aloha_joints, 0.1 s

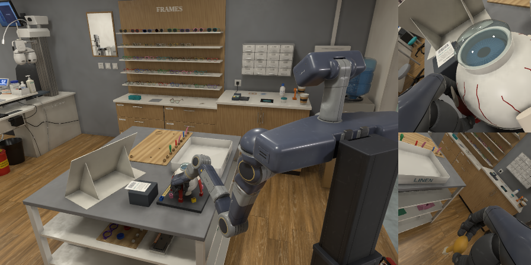R joints 75 73 -69 130 53 -88 48, 432 -270 1130, 14 -2 -99, 98 -10 14, 27, tips 15 23 125, 24 66 125, 6 65 126, -10 42 58, -22 41 52. L joints 17 22 -12 90 -20 -82 45, 537 337 916, 6 -2 -100, -63 -78 -2, 14, tips 15 -32 124, 24 -60 126, 6 -61 125, -10 -43 57, -22 -42 51. Torso joints 657. Base. Camera -537 635 1688, 87 -32 -38, -35 -93 -2
[0.305, 0.379, -0.207, 1.574, -0.350, -1.423, 0.778, 0.14, 0.015, -0.032, 0.124, 0.024, -0.060, 0.126, 0.006, -0.061, 0.125, -0.010, -0.043, 0.057, -0.022, -0.042, 0.051, 1.316, 1.280, -1.201, 2.263, 0.931, -1.540, 0.841, 0.28, 0.015, 0.023, 0.125, 0.024, 0.066, 0.125, 0.006, 0.065, 0.126, -0.010, 0.042, 0.058, -0.022, 0.041, 0.052, 0.657, 0.000, 0.000, 0.000]

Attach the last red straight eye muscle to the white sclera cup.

[0.304, 0.376, -0.207, 1.568, -0.352, -1.415, 0.783, 0.00, 0.016, -0.040, 0.123, 0.023, -0.056, 0.125, 0.006, -0.057, 0.123, -0.011, -0.043, 0.057, -0.022, -0.042, 0.051, 1.315, 1.280, -1.201, 2.263, 0.930, -1.540, 0.842, 0.12, 0.015, 0.031, 0.123, 0.023, 0.063, 0.125, 0.006, 0.060, 0.124, -0.011, 0.042, 0.057, -0.021, 0.041, 0.053, 0.657, 0.000, 0.000, 0.000]
